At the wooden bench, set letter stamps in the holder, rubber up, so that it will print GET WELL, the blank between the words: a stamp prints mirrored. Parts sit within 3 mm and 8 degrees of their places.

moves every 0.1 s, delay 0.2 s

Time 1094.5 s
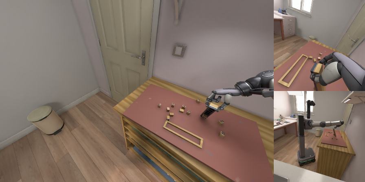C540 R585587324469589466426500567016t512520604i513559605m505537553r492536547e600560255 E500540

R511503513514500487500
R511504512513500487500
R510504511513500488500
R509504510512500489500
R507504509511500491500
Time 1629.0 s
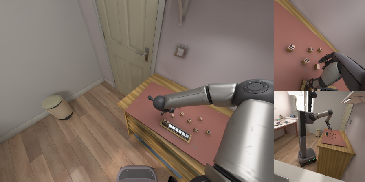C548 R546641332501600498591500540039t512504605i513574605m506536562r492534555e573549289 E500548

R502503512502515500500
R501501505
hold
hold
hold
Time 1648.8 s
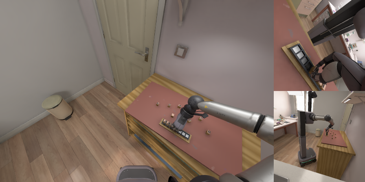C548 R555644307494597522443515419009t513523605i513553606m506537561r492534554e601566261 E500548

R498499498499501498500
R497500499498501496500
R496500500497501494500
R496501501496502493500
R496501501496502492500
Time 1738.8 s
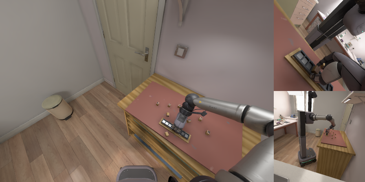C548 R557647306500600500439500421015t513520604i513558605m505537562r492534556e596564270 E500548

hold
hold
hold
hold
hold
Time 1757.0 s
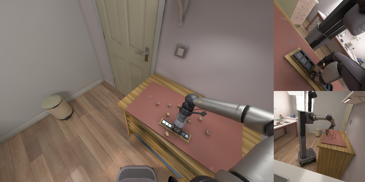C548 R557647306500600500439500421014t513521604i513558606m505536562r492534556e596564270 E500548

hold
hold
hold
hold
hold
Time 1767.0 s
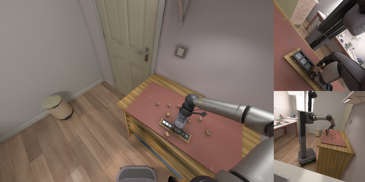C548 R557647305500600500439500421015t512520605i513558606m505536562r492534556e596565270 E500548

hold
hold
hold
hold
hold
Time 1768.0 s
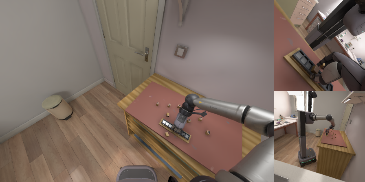C548 R557647305500600500439500421015t512520605i513558606m505536562r492534556e596565270 E500548

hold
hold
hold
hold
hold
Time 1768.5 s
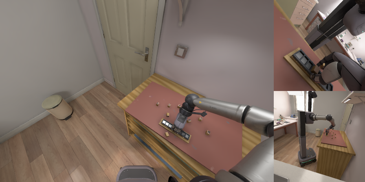C548 R557647305500600500439500421015t512520605i513558606m505536562r492534556e596565270 E500548

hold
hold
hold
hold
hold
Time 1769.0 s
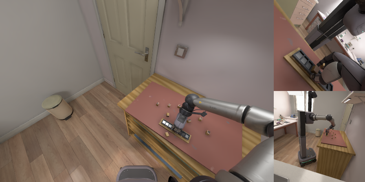C548 R557647305500600500439500421014t512520605i513558606m505536562r492534556e596565270 E500548

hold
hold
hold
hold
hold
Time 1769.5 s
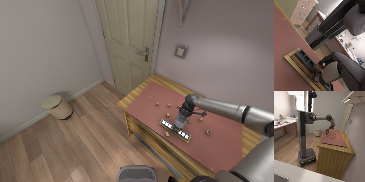C548 R557647305500600500439500421015t512520605i513559606m505536562r492534556e596565270 E500548

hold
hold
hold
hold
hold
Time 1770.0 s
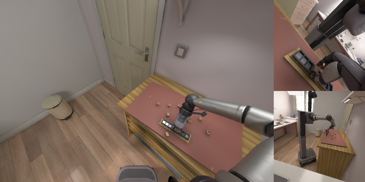C548 R557647305500600500439500421014t512521605i513558606m505536562r492534556e596565270 E500548

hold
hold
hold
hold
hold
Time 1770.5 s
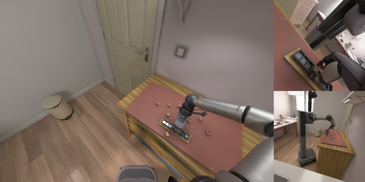C548 R557647305500600500439500421014t512521604i513558606m505536562r492534556e596565270 E500548

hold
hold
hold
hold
R499500499
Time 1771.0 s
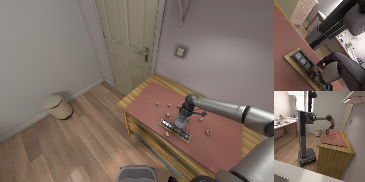C548 R557647305500600500439500421014t512521605i513558606m505536562r492534556e596565270 E500548

hold
hold
hold
hold
hold
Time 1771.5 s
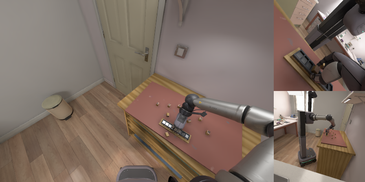C548 R557647305500600500439500421014t512520604i513558606m505536562r492534556e596565270 E500548

hold
hold
hold
hold
hold
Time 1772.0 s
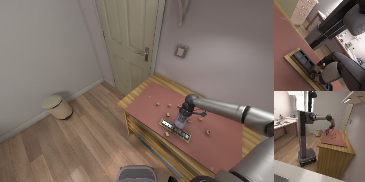C548 R557647305500600500439500421014t513520605i513558606m505536562r492534556e596565270 E500548

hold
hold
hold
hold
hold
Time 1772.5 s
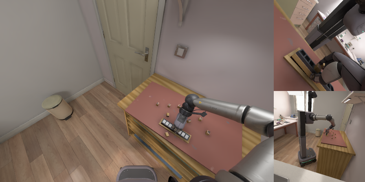C548 R557647305500600500439500421016t512519605i512559606m505536562r492534556e596565270 E500548

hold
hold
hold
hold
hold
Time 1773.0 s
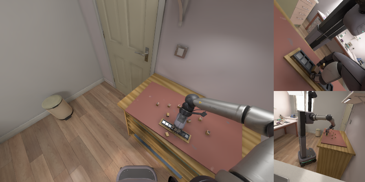C548 R557647305500600500439500421014t513520605i513558606m505536562r492534556e596565270 E500548

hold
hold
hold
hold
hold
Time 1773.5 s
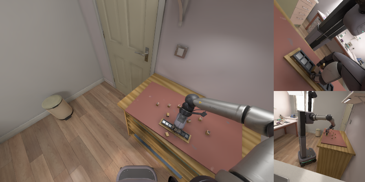C548 R557647305500600500439500421015t512520605i513558606m505536562r492534556e596565270 E500548

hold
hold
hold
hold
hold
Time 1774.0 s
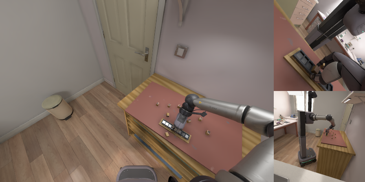C548 R557647305500600500439500421015t512520605i512559606m505536562r492534556e596565270 E500548

R499499499
hold
hold
hold
hold
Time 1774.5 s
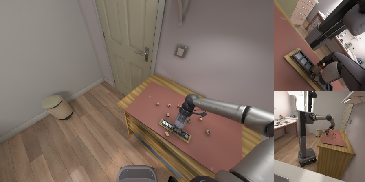C548 R557647305500600500439500421014t512521605i513558606m505536562r492534556e596565269 E500548

hold
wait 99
R499499500496500503500
R500498501491500506500
R501497502487500509500
R502497503486500511500
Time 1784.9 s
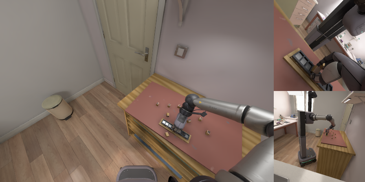C548 R557647305498600498439497421014t512521605i513558606m505536562r492534556e596565270 E500548

R502497503485500512500
R502497503485500512500
R501497503487500510500
R500498502490500508500
hold
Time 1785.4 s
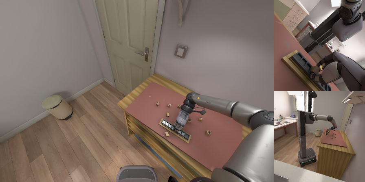C548 R558645305482596477442471424014t512521604i513558606m505536562r492534556e593568277 E500548

hold
hold
hold
hold
R500499500t500504500i500495500
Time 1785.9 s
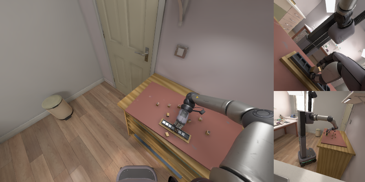C548 R558645306477593471443463426014t512521604i513558606m505536562r492534556e590570280 E500548

Rt500504499i500495499
Rt501508498i501491498m500500498r500500498
Rt500501500i500498500m500500501r500501500
Rt501504499i501495499m500500499r500500499
Rt500507499i501491498m500500498r500500498
hold
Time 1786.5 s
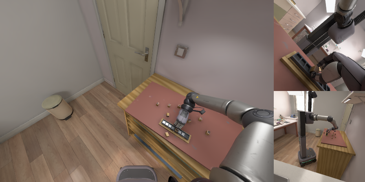C548 R558645306477593471443463426008t513524604i513554605m505536561r492534555e590570280 E500548

Rt500508498m500500497r500500498
Rm500500497r500500498
Rt501508498r500500498
Rm500500497r500500498
hold
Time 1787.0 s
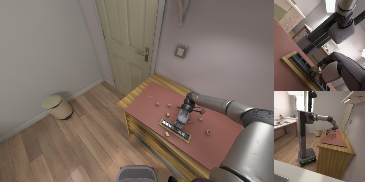C548 R558645306477593471443463426008t512524604i513553605m505536558r492534552e590570280 E500548

R500498500m500500497r500500498
R500495500
R500492500
R499491500m500501499r500501498
R499492499503500498500
R498494497511501496500
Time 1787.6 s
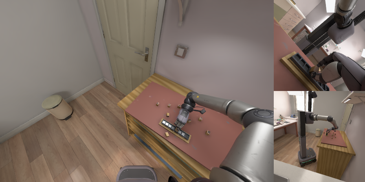C548 R558644306477593471443463426008t513524604i513553605m505536554r492534549e591570279 E500548

R498496495517501493500
R498496494522502492500r500501500
R497497494523502492500
R497498494523502492500
R497498495523502492500
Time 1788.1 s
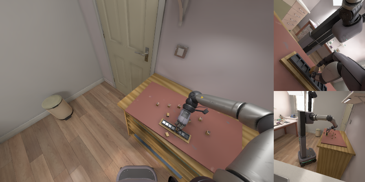C548 R558642305483598486441479422008t513524604i513553605m505537553r492535548e595566272 E500548

R497498495523502492500
R497498496519502494500
R497499497512501496500
hold
hold
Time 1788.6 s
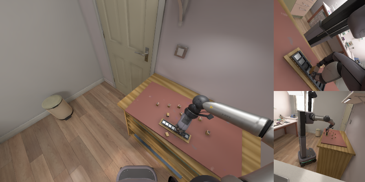C548 R558641304495598519438512423008t513524604i513553605m505537553r492536548e603568255 E500548

hold
hold
R499500499
R499501499501500499500
R498504499
R499506500
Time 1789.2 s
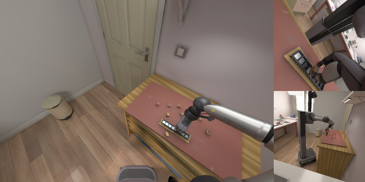C548 R558641304497597524438516424008t513524604i513553605m505537553r492536548e603570253 E500548

R499506500500499500500
R499505500
hold
hold
hold
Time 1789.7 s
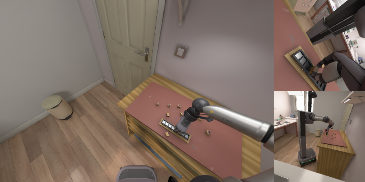C548 R558644304497597524438517423008t513524604i513553605m505537553r492536548e603570254 E500548

hold
R500500499
R500500498500499500500
R500500498499499499500
R499500499498500498500
R497501500497501495500
R496501501497502493500
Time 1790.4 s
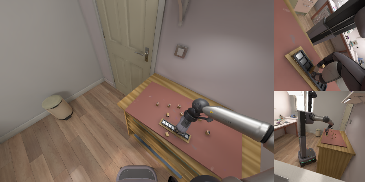C548 R558644304497597524439517423008t513524604i513553605m505537553r492536548e603570254 E500548

R496501501497502492500
R496501501497502492500
R497501501498501493500
R497501501499501494500
R498501501499501495500
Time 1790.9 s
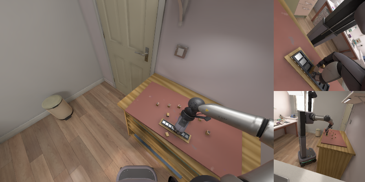C548 R557645304506598520439519423008t513524604i513553605m505537553r492536548e601566259 E500548

R498501500
R499500500500500498500
R499500500
hold
hold
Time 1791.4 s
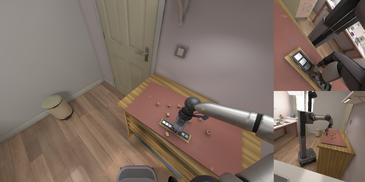C548 R557645304513598518439522424008t513524604i513553605m505537553r492536548e600564262 E500548

R499501500499500500500t501512497i502489496
R499502500t502515496i503485495
R499502501498500501500t502515495
R499502500t502516495i502485495r500501499
Rt501515495
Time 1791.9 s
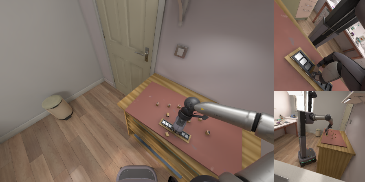C548 R557646304513598518439522423007t513525604i514552605m505537553r492536548e600564263 E500548

hold
Rt501514496i502487496
hold
Rt501513496i502488496
Rm500500499
R499501500498500501500t501511497i502490497
R500500501496500503500
R501501503494500505500i502490497
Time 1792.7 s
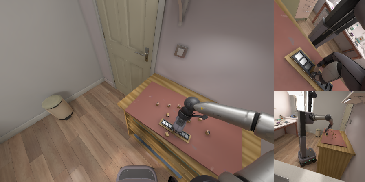C548 R557646305512598517439520423008t513524604i513552605m505537553r492537547e599564263 E500548

R501500503494500505500t501513496i501489496
R500500502495500505500
R500500501t501512497
Rt502515496i503486495
Rt502516495i503483494
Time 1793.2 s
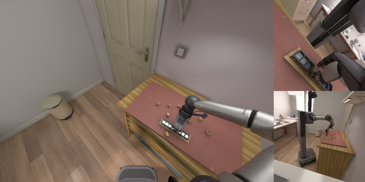C548 R557646305506599509438511422008t513524604i513552605m505537552r492537547e598564266 E500548

Rt502518494i503482493m500500501
Rt501517494
Rt502515495i503484494
Rt501511497i502488496
Rt500504499i500496499
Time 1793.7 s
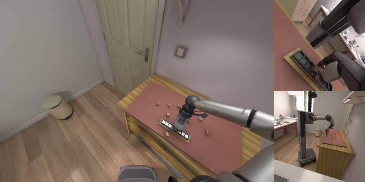C548 R557646305504600508438509422007t513525604i513552605m506537553r492537547e598565266 E500548

R500500501500500499500t500499500i499500500
R500499500t500498500i500502500
Rt500497500i500502500
Rt500497500i500503500
Ri500503500m500500501r500499502
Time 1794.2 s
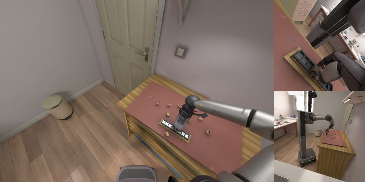C548 R557646305505600508438510422010t513523604i513555605m506537553r492537547e598564266 E500548

Rt500498500i500503500m500499504r500499504
Rm500500505r500499504
Rm500500505r500499504
Rm500500504r500499504
Rm500500502r500499504
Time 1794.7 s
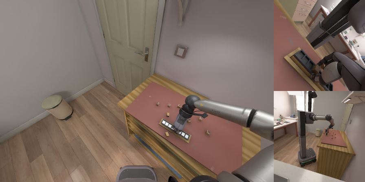C548 R557646305505600508438510422015t512520604i513559605m506537556r492536550e598564266 E500548

Rm500500502r500499503
Rm500500502
hold
hold
Rm500500501
